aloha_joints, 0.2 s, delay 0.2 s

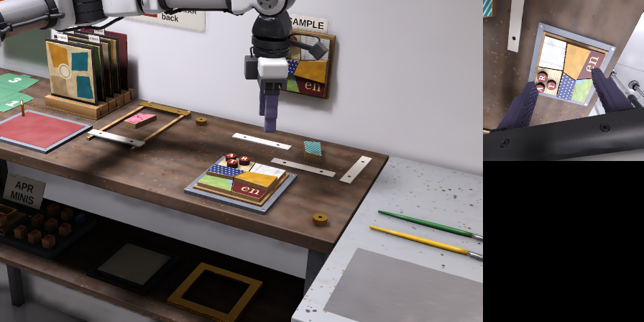R joints -6 92 83 84 89 96 -26, 711 -340 143, 0 -1 -100, -79 -62 0, 70. Torso joints 626. Camera -239 -882 592, 76 48 -44, 55 -83 5
[-0.112, 1.602, 1.454, 1.471, 1.552, 1.677, -0.456, 0.64, 0.626]

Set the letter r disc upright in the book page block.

[-0.109, 1.610, 1.447, 1.463, 1.543, 1.684, -0.453, 0.93, 0.626]
